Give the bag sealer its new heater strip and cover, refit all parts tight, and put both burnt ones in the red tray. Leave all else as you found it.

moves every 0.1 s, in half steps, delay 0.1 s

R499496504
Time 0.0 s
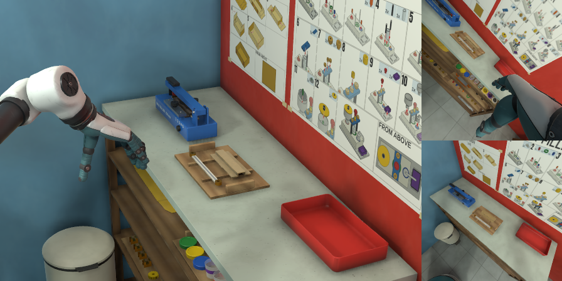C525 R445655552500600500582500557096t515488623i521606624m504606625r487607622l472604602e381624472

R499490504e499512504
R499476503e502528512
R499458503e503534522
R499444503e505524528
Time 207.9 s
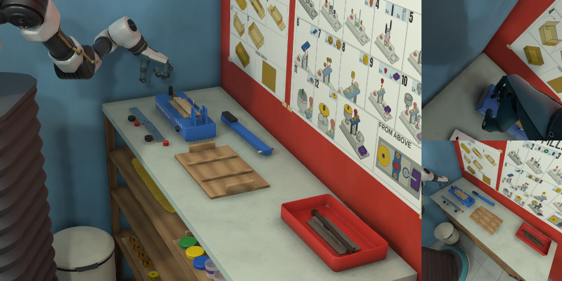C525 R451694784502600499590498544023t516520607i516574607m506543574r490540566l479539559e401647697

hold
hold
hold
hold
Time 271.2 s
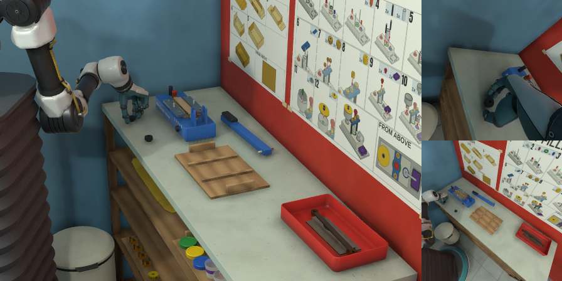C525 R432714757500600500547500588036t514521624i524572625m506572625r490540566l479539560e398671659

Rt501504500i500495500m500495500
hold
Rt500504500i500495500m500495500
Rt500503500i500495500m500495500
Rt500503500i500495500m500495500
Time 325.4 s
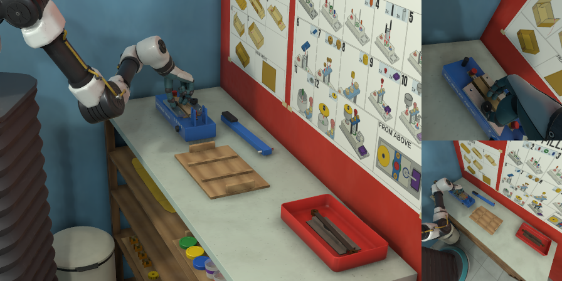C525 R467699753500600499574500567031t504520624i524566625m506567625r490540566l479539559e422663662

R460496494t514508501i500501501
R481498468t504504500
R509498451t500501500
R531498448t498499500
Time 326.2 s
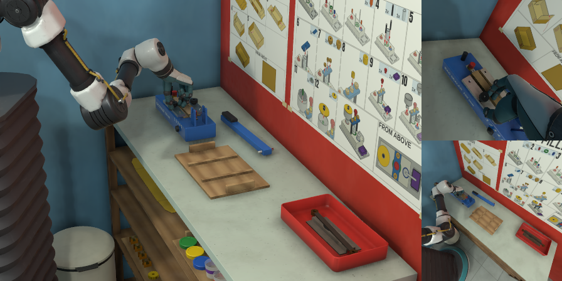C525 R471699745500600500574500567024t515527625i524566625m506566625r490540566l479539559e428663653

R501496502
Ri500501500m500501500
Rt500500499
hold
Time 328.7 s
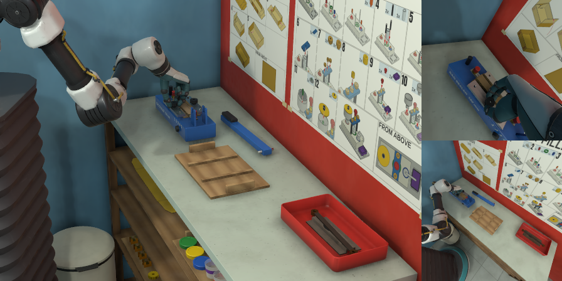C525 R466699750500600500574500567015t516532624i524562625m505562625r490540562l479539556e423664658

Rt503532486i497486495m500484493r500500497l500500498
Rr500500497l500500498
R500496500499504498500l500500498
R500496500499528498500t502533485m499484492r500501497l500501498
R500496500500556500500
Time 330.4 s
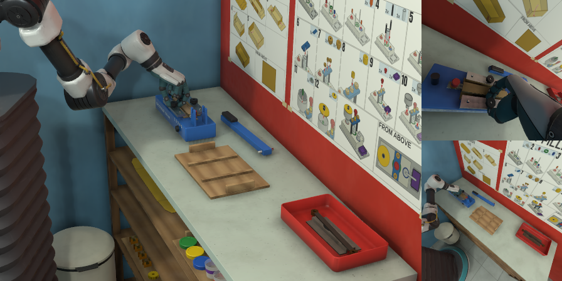C525 R466699751500600501600500498015t508532623i524558624m508567627r490543556l478542551e412661676

R501496491t498498500i500502500m501501500
Rt498497500i500504500m501504500
Rt502491499i500510500m500508499r500499502l500499501
Rt506491500i500511501m499504499r500496503l501498505
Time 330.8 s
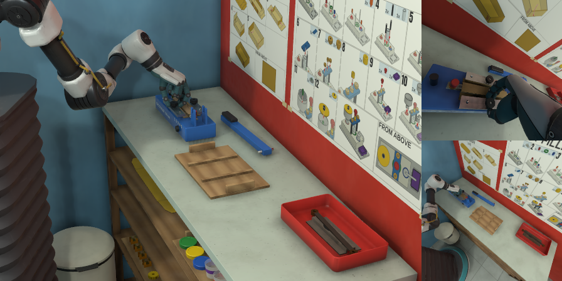C525 R467699750500600500600500497022t506528624i524562624m509569626r490543556l478542551e412661676

Rt507495500i499507501r500499505l500499503
Rt505499501i499502501m498500500r500499503l501498503
Rt503501501m498500500r500501505l501498503
hold
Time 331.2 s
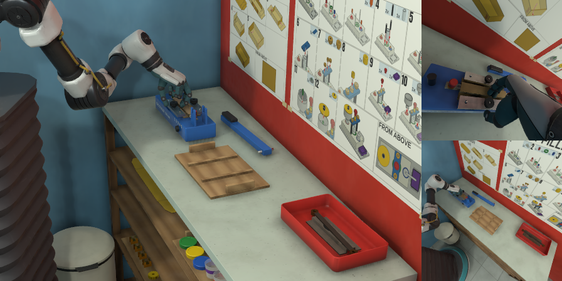C525 R467698750500600500600500497034t513522624i524571625m507572625r490541561l478539555e412660676

Rm500499500r500501503
Rm500499500r500500502l500500501
Rt501500500l500500501
R497496499t501495500i500506500m500506500
R497484499t501494500i500508500r500499501l500501501
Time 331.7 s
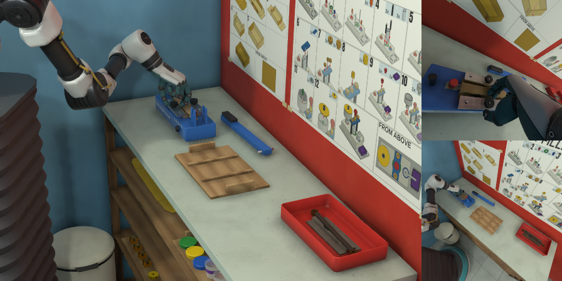C525 R467698750500600500600500497035t515521625i524572625m506572625r490541565l479538558e412661676

R499470498i500509500m500505500
R507458496500496500500i500503500
R520460489500492500500i500499500
R547472476500486500500
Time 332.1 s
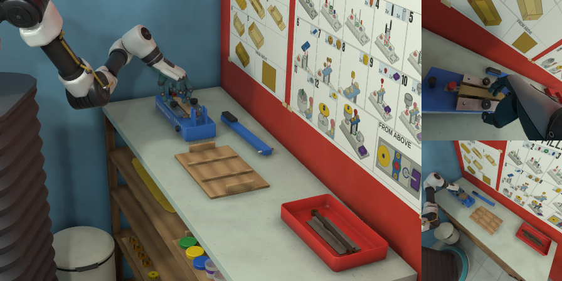C525 R468693750500600500600500499046t515517625i524579625m506577625r490540566l478539559e414660676

R574486463500482500500
R596494454500478500500
R607496453500476500500
R610494452502474499500
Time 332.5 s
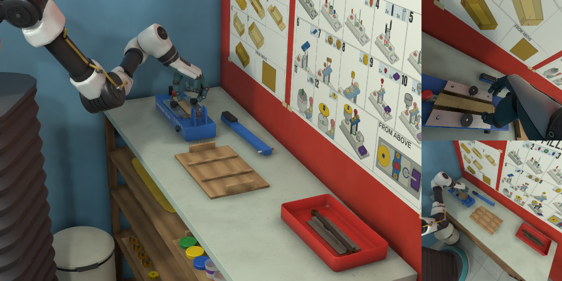C525 R484692743500600500599500512046t515517625i524577625m506577625r490540566l478539559e428658666

R609494452502476499500
R600494453500478500500
R593496457499478498500
R583506463499480498500
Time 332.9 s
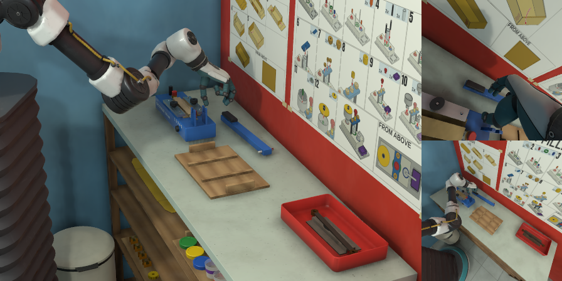C525 R504692734500600500596500527046t515517625i524577625m506577625r490540566l478539559e443651655

R575520465502482499500
R563536469502484499500
R555546474502484499500
R538548481499488498500
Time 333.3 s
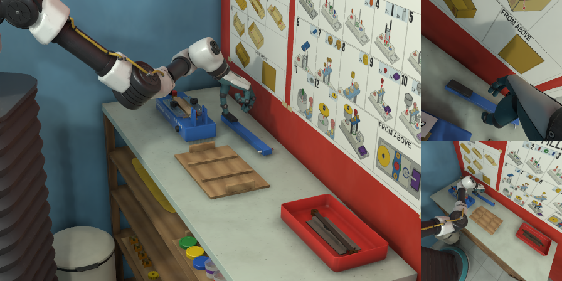C525 R517698728500600500593500538046t515517625i524577625m506577625r490540566l478539559e448647651

R522542489499492498500
R507526496
hold
hold
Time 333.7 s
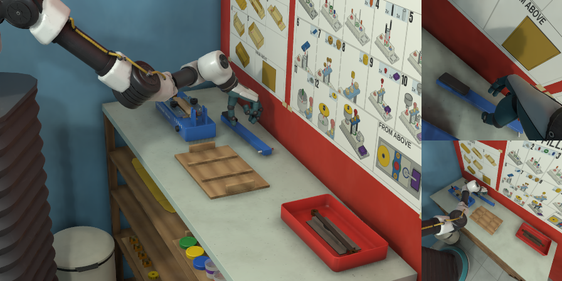C525 R520704727500600500591500541046t515517625i524577625m506577625r490540566l478539559e447647653

hold
R497506499
R497516499501498502500
R497524499
R497522499
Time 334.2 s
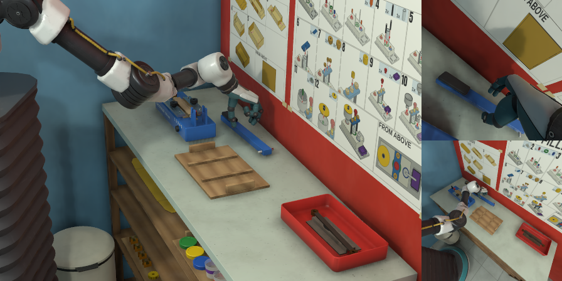C525 R520707727500600500591500542046t515517625i524577625m506577625r490540566l478539559e446648654

R497522499
R497520499
R497514499
hold
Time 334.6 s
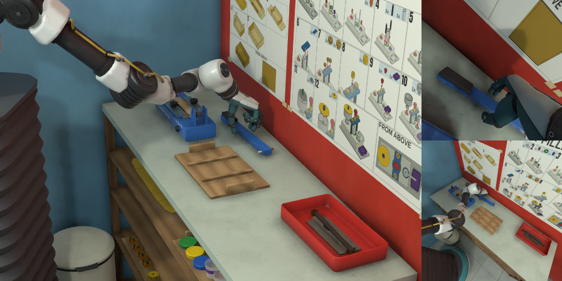C525 R520711727499600500591501542046t515517625i524577625m506577625r490540566l478539559e445649656

hold
hold
Rt500505500i500495500m500495500
hold
Rt500505500i500495500m500495500
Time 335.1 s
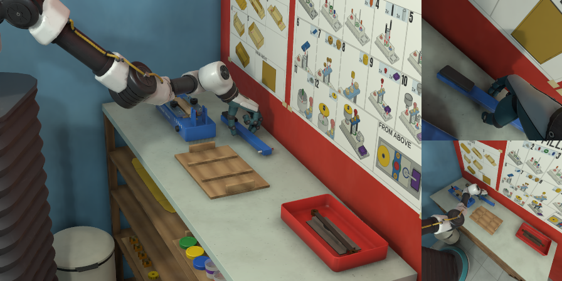C525 R520712727499600500591500542041t515519625i524575625m506575625r490540566l478539559e445649657

Rt500505500i500495500m500495500
Rt500505500i500495500m500495500
Rt500505500i500495500m500495500
Rt500505500i500495500m500495500
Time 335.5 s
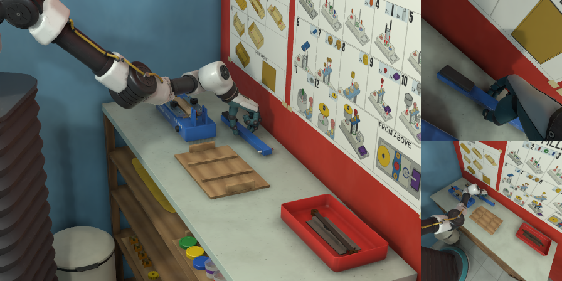C525 R520712727499600500591500542028t515525625i524568625m506568625r490540566l478539559e445649657

Rt500505500i500499500m500499500
Rt500506498i500497499m500497498
Rt501517495i499493498m500492497r500500498l501500498
Rt502526491i498487496m499487495r500500497
Rt502527490i498486496m499486495r500500497l501500497
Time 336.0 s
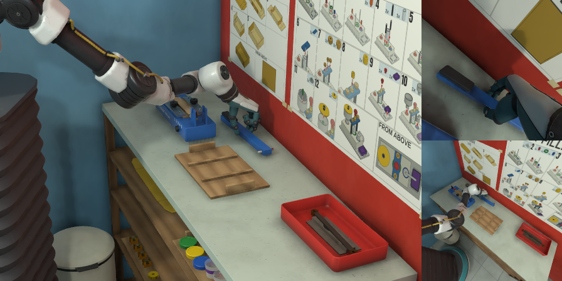C525 R520712727499600500591500542023t515528624i524566625m506566625r490540564l479539558e445649657

Rt503528490i498485496r500500497
Rr500500497l501500498
Rr500500497l500500498
Rr500500497l500500498
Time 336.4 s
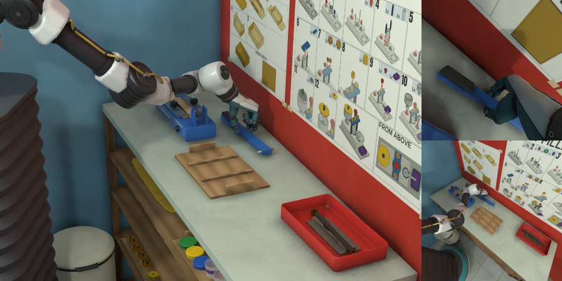C525 R520712727499600500591500542022t515528624i523565626m506565625r490540561l479539555e445649657

hold
R497492499r500501497l500501498
R497476499
R496456499
R494436502r499501499l500501499
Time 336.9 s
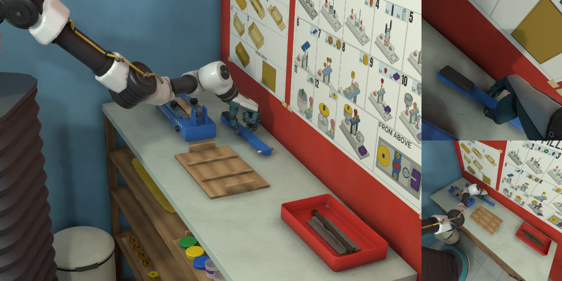C525 R520710727499600500591500542022t515528624i523566626m506565625r490541557l479540552e446648655

R490428501
R483418507
R476414510500502500500r500502499l500501499
R471412516
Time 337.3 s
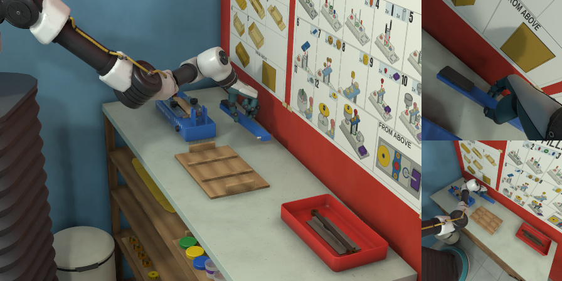C525 R519698728500600500591500542022t515528624i523566626m506566625r490542557l478541551e450645650

R468418517
R459436522
R449454529500502500500
R433474539
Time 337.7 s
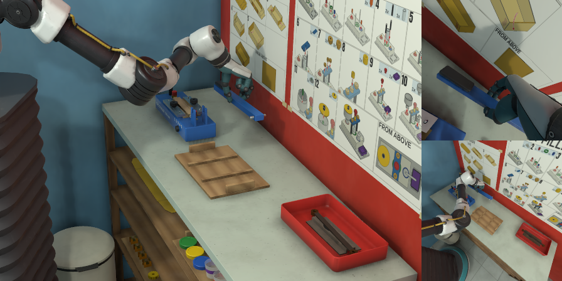C525 R513684731500600500591500541022t515528624i523566626m506566625r490543556l478542551e451644650

R421486547
R407494556500502500500
R398496561
R392496562500502500500
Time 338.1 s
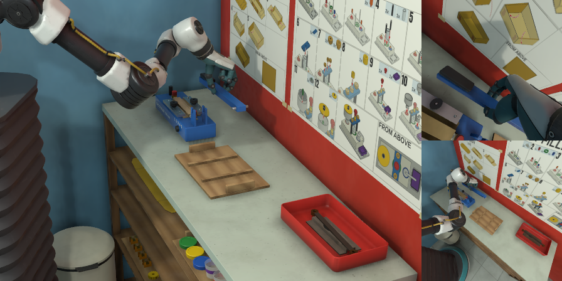C525 R498683741500600500592500539022t515528624i523566626m506566625r490543556l478542551e441652659

R394496562500502500500
R401496557
R415498549
R440504534500502500500
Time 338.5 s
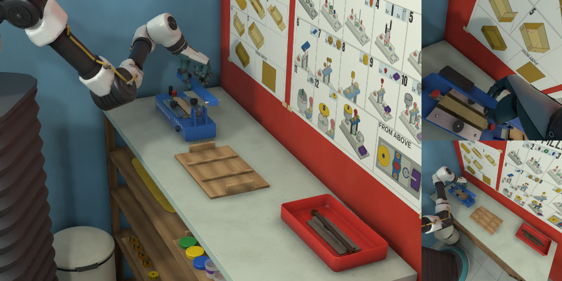C525 R479683752500600500592500538022t515528624i523566626m506565625r490543556l478542551e426657671

R463514521
R483510507
R492504501
hold
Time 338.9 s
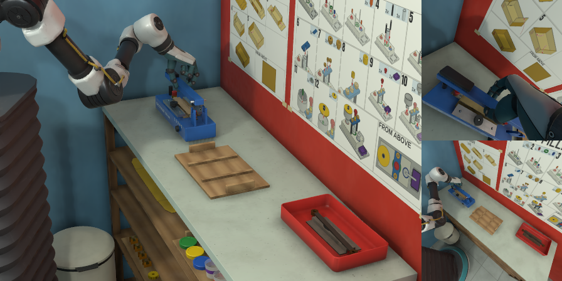C525 R473685756500600500593500537022t515528624i523566626m506565625r490543556l478542551e421658674

hold
hold
R499498498501498497500
R499500498
R501504496501500497500
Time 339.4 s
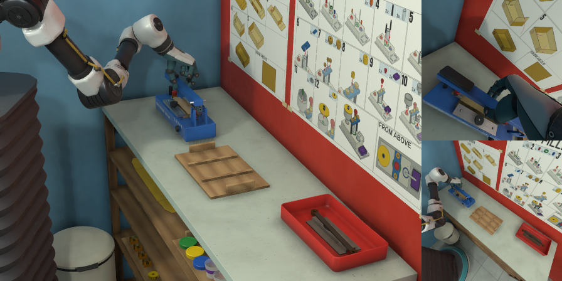C525 R473686756501600501592499538022t515528624i523566626m506566625r490543556l478542551e421658673

R499504496
R497508497
R497510499
R497512499
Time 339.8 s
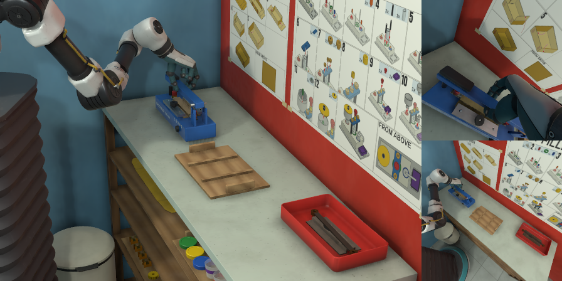C525 R473688756501600501593499538022t515528624i523566626m506565625r490543556l478542551e421659673

R497512499
R497512499
R497512499
hold
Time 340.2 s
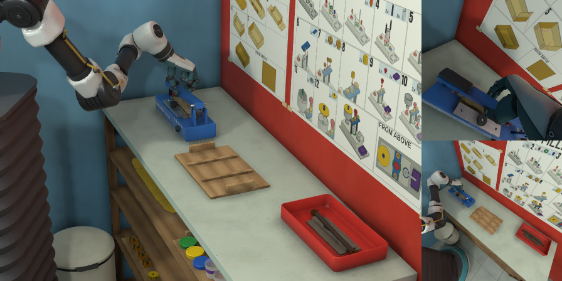C525 R473690756501600501593498538022t515528624i523565626m506565625r490543556l478542551e420659673

hold
R497508499500500500500
hold
hold
R497498499
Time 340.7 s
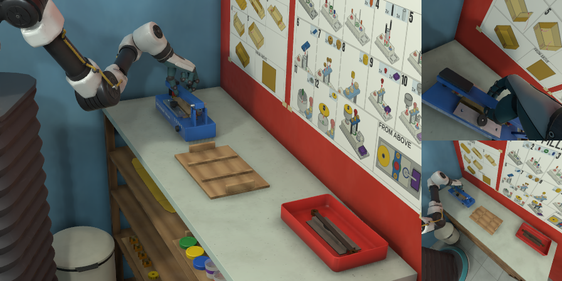C525 R473690756502600502593498538022t515528624i523566626m506565625r490543556l478542551e420659672

R497490499
R497482499
R497472499
R497466499
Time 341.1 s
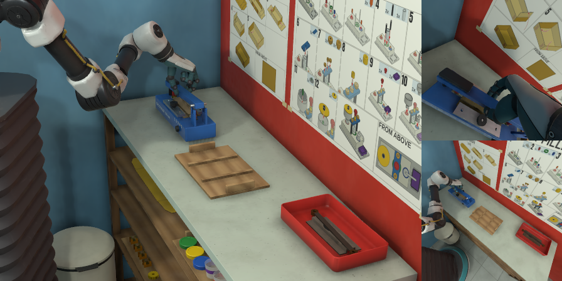C525 R473689756501600501593498538022t515528624i523566626m506565625r490543556l478542551e420659673

R497468497
R497476497
R497484499
hold
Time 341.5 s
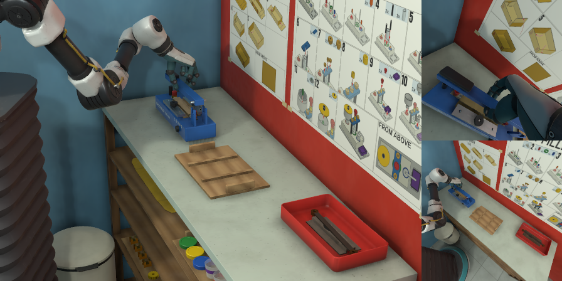C525 R473685756502600501593498538022t515528624i523566626m506566625r490543556l478542551e421658673

hold
hold
R497500497501500497500
R496504495503500497500
